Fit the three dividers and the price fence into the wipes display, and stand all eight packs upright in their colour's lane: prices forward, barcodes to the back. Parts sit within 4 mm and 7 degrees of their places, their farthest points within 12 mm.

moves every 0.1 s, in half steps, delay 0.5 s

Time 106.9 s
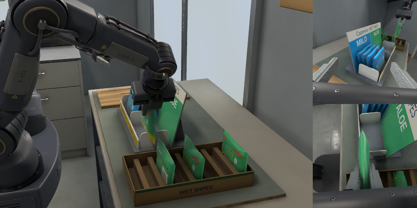C523 R494606489485581556597500525016e448520409 L461604615566519428426500433110e375555608

R502494578
R500496554
R500496526
R500496506
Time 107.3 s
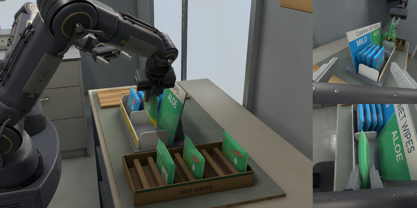C523 R495605512485581556597501525016e458524421 L461604615566519428426500432110e375555608

hold
hold
R498498498
hold
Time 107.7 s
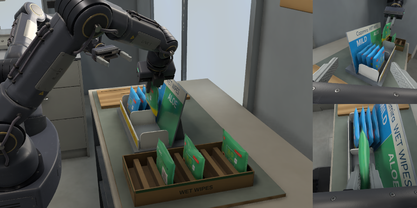C523 R495604528485581557597500525016e463527433 L461604615566519428426500433110e375554608

hold
hold
hold
hold
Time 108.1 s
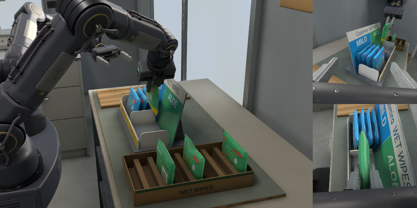C523 R496604528485581557597500525016e464527434 L461604615566519428426500433110e375554608

R500516496502500498500
R502536498502498496500
R506562498501498492500
R508574499503498490500
R510572497503498490500
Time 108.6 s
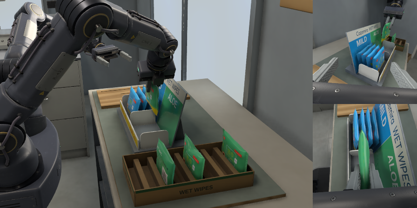C523 R496604528485581557597500525016e464527434 L461604615566519428426500433110e375555608

R510562499503500490500
R510550499501500492500
R508540499502500494500
R506530500e518522501
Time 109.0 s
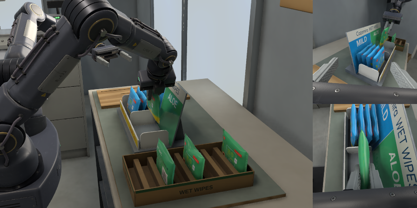C523 R496613528488581557596496526016e466529435 L461604615566519428426500433110e375555608

R500522498
R498512498
hold
hold
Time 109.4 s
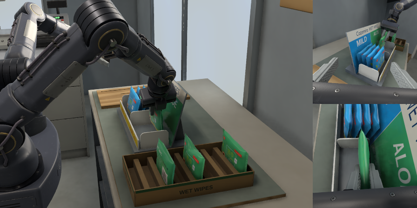C523 R499626529492581558596490527016e471534437 L461604615566519428426500433110e375554608

hold
hold
R500498498500500500506
hold
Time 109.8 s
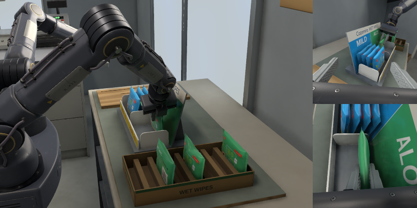C523 R499630529493581559596489526016e474538437 L461604615566519428426500433110e375555608

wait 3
R502492498503500492500
R508484499505500484500
R514474501506502475500
R518468503510502467500
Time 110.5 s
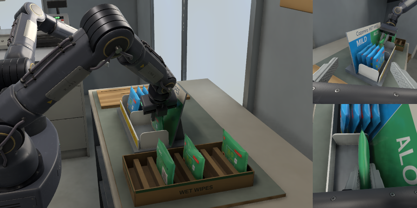C523 R499630529493581559596489526022e474538437 L461604615566519428426500433110e375555608

R518462503510502469500
R516456499506502475500
R507448485499494490500
R496442468492482505511
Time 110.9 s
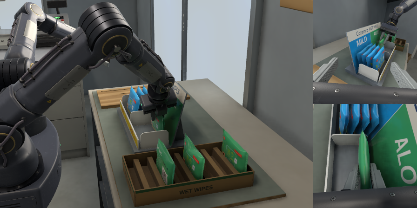C523 R500629529498580560595483526022e473536436 L461604615566519428426500433110e375555608

R488452451483464511500
R483472441477448508500
R479488435472438502500
R479492431472436498500
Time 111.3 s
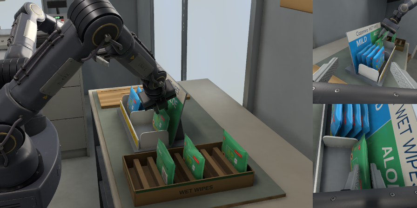C523 R504622530514575564590463523022e468531435 L461604615566519428426500433110e375555608

R481490431472434496500e512512499
R483490431473434492500
R487490431475434490500
R487488431475434486500
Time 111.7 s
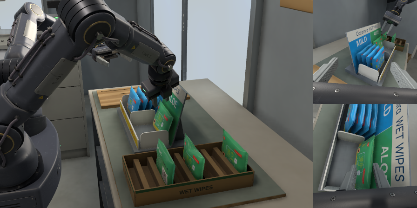C523 R502612521497582557583470547033e466529428 L461604615566519428426500433110e375555608

R489488431477434482500
R491488435481434481500
R493492438485434483500
R496496442489432485500
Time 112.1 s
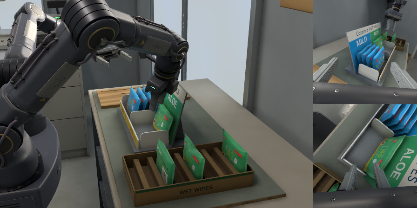C523 R499611508479592534551481584033e467531427 L461604615566519428426500433110e375555608

R498504448491430491500
R501510456492432497500e507508485
R503516460492432503500
R505520461490430507500
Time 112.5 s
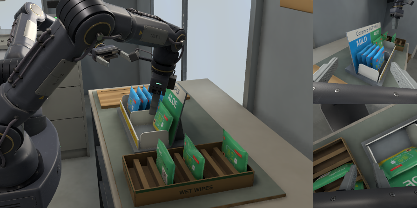C523 R497608494480598509506492600033e465528427 L461604615566519428426500433110e375555608

R507520463490430507500
R508520467490430507500
R507520465488432505500
R509522465488432503500
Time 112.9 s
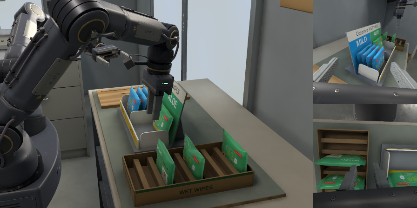C523 R497609484487599494458500591033e463527424 L461604615566519428426500433110e375555608

R509522465488432501500
R512520467488432499500e507508491
R512518469488434499500
R510518473490440497500
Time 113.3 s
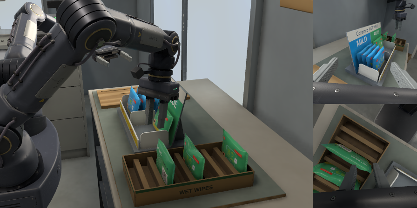C523 R498613476489598481419502559033e467530424 L461604615566519428426500433110e375555608

R508514477492454497500
R505508484494468498500
R503504490496482498500
hold
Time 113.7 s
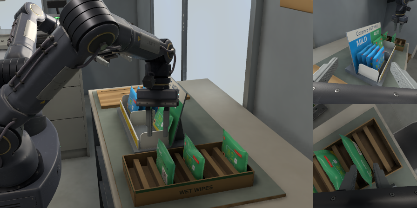C523 R500618470500595469401504513033e468532423 L461604615566519428426500433110e375555608

hold
R508508499499502510500
R514520501497502518500
R514540503496502520500
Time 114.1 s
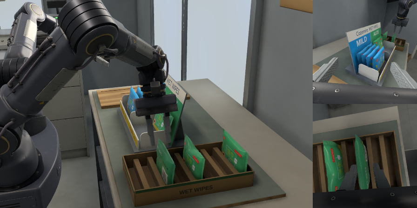C523 R502621465513593465403505478033e467532421 L461604615566519428426500433110e375555608

R510554501495502516500
R502558500
R498550498500500502500
R496528496
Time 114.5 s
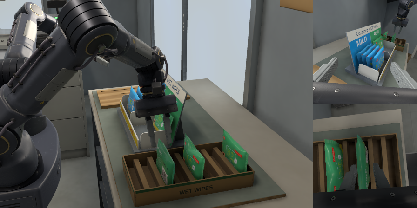C523 R503622465512593465403503475033e468533421 L461604615566519428426500433110e375555608

R496510496
R498500498
R500498498500500500497
R500498498e504508496
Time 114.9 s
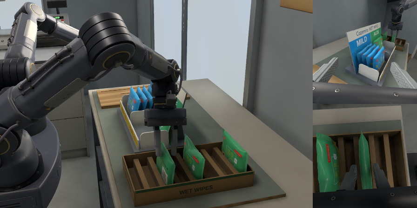C523 R506632466501592462403491476033e476541425 L461604615566519428426500433110e375555608

hold
R498500498500500500497
hold
R498500498500500500497
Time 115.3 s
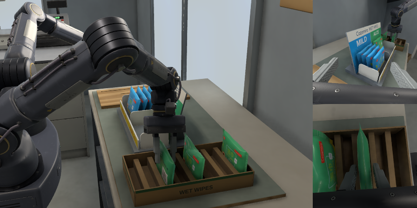C523 R505636466501592462403491476033e477542426 L461604615566519428426500433110e375554608

hold
R500500498502500500497
hold
R498498498500500500497
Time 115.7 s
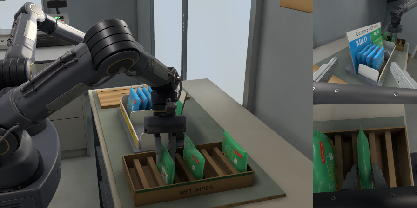C523 R505636466501592462403491476027e477543425 L461604615566519428426500433110e375555608

hold
R498498498500500500497
hold
R500500498500500500497
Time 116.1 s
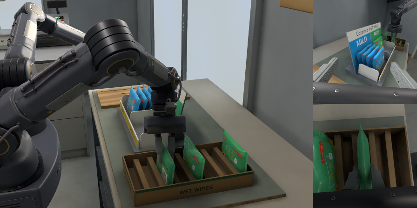C523 R505636466501593462403491476021e477543425 L461604615566519428426500433110e375555608

hold
hold
hold
R500480498
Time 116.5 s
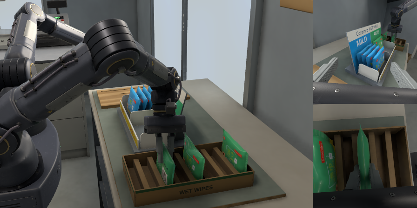C523 R505636466501592462403491476018e477543425 L461604615566519428426500433110e375555608

R502456498
R504432500502500498500
R502414498502500496500
R500398498501500492500
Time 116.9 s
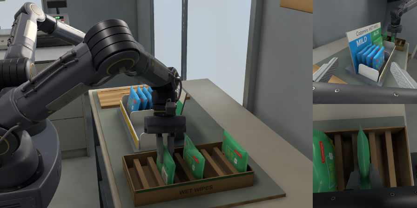C523 R505636466501592462403491476016e477543425 L461604615566519428426500433110e375555608

R498394498503504488500
R490414501505520490500
R486436503508538493500e481482493
R483466509508554497500
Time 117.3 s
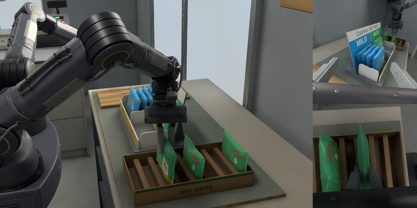C523 R506626466501593463403492476016e475540424 L461604615566519428426500433110e375555608

R481486510510564499500
R479494512510568499500
R479494514510566497500
R479494516510568497500
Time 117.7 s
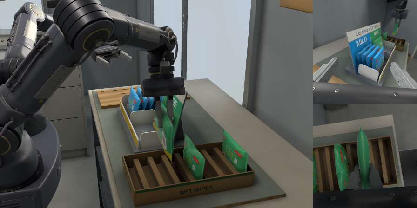C523 R505607466505593465401499485016e465530422 L461604615566519428426500433110e375555608

R481494513510568495500
R483494513510566493500
R483494513508566493500
R483494515508568493500e483490491
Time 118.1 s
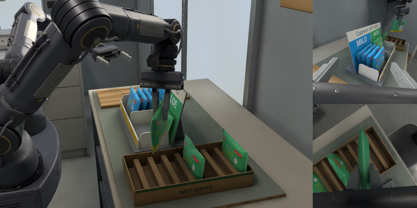C523 R501603469491596472404500530016e464529422 L461604615566519428426500433110e375555608

R485496517506568494500e485490493
R486496525504568494500e488490503
R489496535502566498500
R490498547500568502500
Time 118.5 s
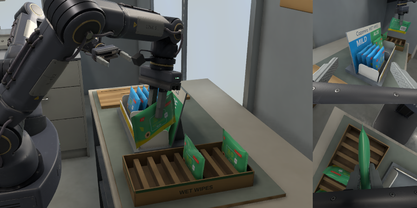C523 R498603473485598485430500571016e461526421 L461604615566519428426500433110e375555608

R490500559500570506500
R491502567501568508500
R493502571503568510500
R494502573503568510500
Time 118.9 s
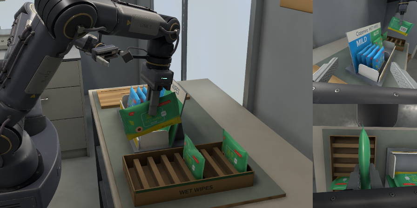C523 R495602478484599495471500596016e458524420 L461604615566519428426500433110e375555608

R494502575505568510497
R496502575507568510500
R496502575507568510500e506506526
R498502572509568507500e502502524
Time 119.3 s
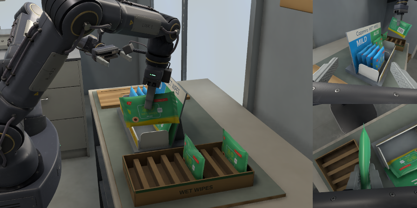C523 R493602490480598504519500598016e460524426 L461604615566519428426500433110e375555608

R498502572508566505500e496498524
R499500564508562505500
R498500558508554503500
R499500544508542501500
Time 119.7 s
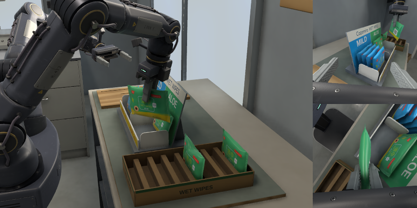C523 R493603507478596518564500577015e462525433 L461604615566519428426500433110e375555608

R498500528506528502500
R499498510502514500500
hold
R500498498
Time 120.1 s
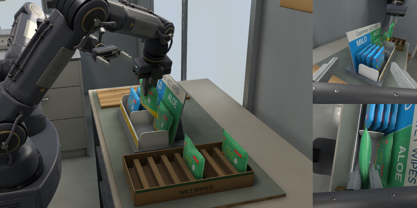C523 R493604521485594532591500541015e461525439 L461604615566519428426500433110e375555608

hold
hold
hold
hold
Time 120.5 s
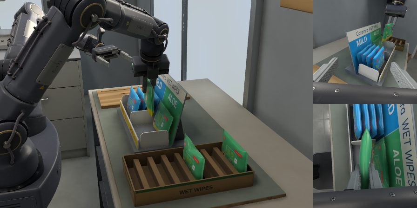C523 R492604527491593536597500525015e459524442 L461604615566519428426500433110e375555608

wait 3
R498516498500496500500
R500536498500492500500
R502562496500486500500
R504574498502482500500
R506576498502484500500
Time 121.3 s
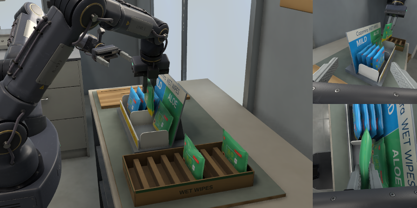C523 R493604527491593536597500525015e459524442 L461604615566519428426500433110e375555608

R510562499502490498500
R510550501
R510542501
R506532500
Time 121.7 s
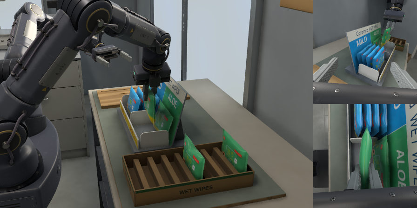C523 R493614527488593535595500532015e462527444 L461604615566519428426500433110e375555608

R502522498
R500512498
hold
hold
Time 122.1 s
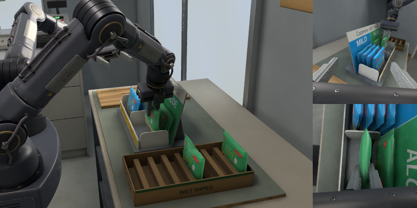C523 R495627528487593535593499538015e469533447 L461604615566519428426500433110e375555608

hold
R498498496500500500508
hold
R498500498
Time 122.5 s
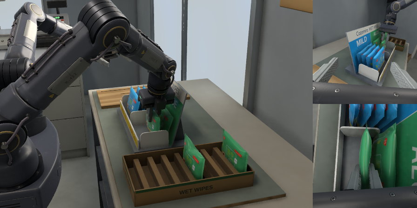C523 R496631528487593536593499538015e471536448 L461604615566519428426500433110e375555608

hold
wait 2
R500496498500502498500
R504490500503504492500
R508482501507508483500
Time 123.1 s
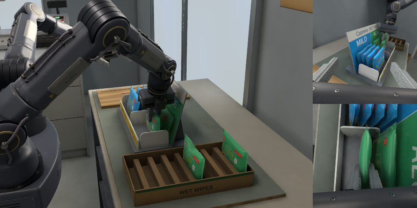C523 R496631528487593535593499538015e471536448 L461604615566519428426500433110e375555608

R514476501508512475500e473470492
R518470503510514469500
R518468501510512471500
R514460497508510475500
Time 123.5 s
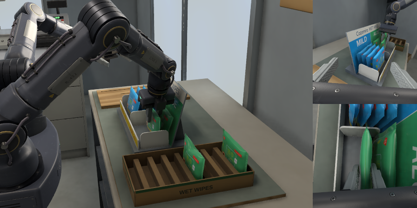C523 R496631528487593535593499537023e471536448 L461604615566519428426500433110e375555608

R511446483505506492500
R505438461505502508511
R504456427508498521500
R501476404512496529500
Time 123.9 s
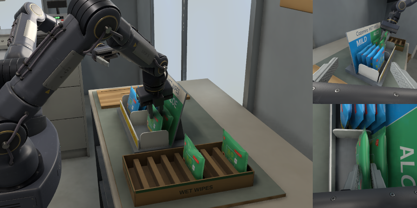C523 R499627528505591541594482530023e465530447 L461604615566519428426500433110e375555608

R502492392514496531500
R506496389514496529500
R518502392514498523500
R530508399511498517500e511530429
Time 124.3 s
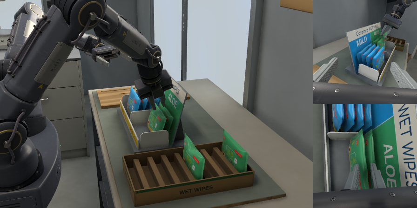C523 R501617525513589544593474524023e459524442 L461604615566519428426500433110e375555608

R547514402509500509500e516532443
R557520407e519534456
R564522419502500500500
R566522425502500498500
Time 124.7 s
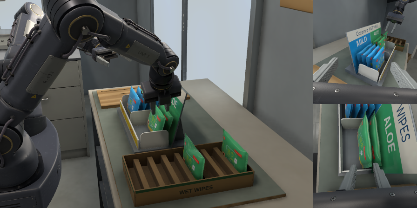C523 R502614504495585552596491525034e461526421 L461604615566519428426500433110e375555608

R554518442502500496500
R537514457
R516506479
hold
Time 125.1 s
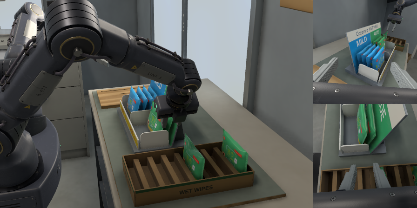C523 R511616485488581558597497525034e463532408 L461604615566519428426500433110e375555608

hold
hold
hold
R504502500498498506512
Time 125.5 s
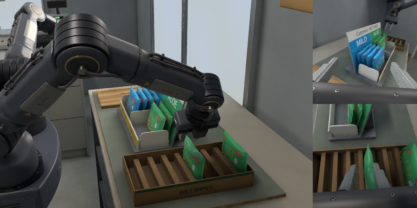C523 R523620472489580559597495525034e467538404 L461604615566519428426500433110e375555608

R510508501497496512500
R514520503493496517500
R514532503493496519500
R506542502495498512500
R500548498498500506500
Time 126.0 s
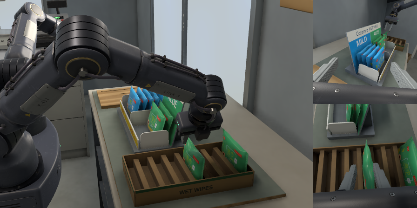C523 R523621471489581558597495525034e467538404 L461604615566519428426500433110e375555608

R496542496
R496536496
R498520498
hold
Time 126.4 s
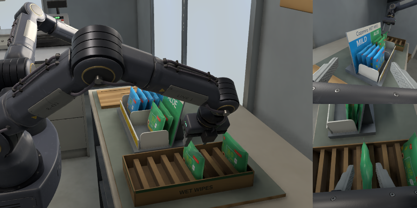C523 R526625472479581555596506527046e474544409 L461604615566519428426500433110e375555608

R498498498
R498498498500500498497
hold
hold
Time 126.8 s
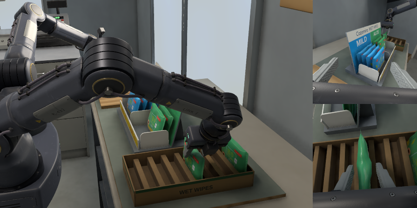C523 R526634472477581554596509527046e478549410 L461604615566519428426500433110e375555608

hold
R498500498500500500497
hold
R498500498500500500497
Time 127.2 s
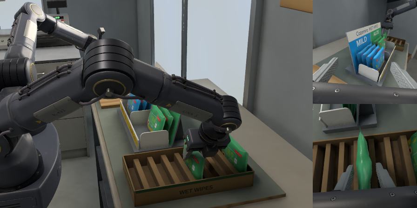C523 R526635472477581554596509527046e478550410 L461604615566519428426500433110e375555608

hold
R498498498500500500497
hold
R500498498500500500497
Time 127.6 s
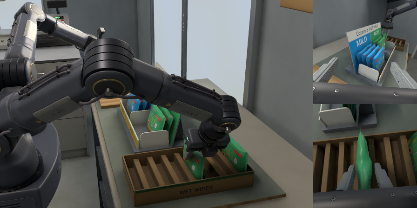C523 R526635472477581554596509527040e478549410 L461604615566519428426500433110e375555608

hold
R498500498502500500497
R498498498
R498498498500500500497
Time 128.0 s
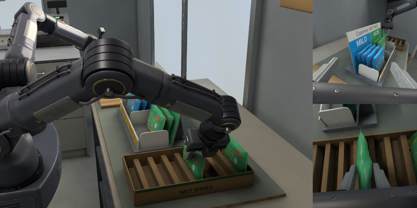C523 R526635472477581554596509527034e478549410 L461604615566519428426500433110e375555608

hold
R500500498500500500497
hold
R498500498500500500497
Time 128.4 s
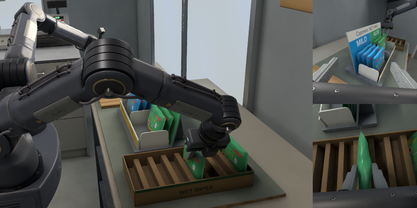C523 R526635472477581554596509527028e478550410 L461604615566519428426500433110e375555608

R498498498
R498498498500500500497
hold
R500500498500500500497
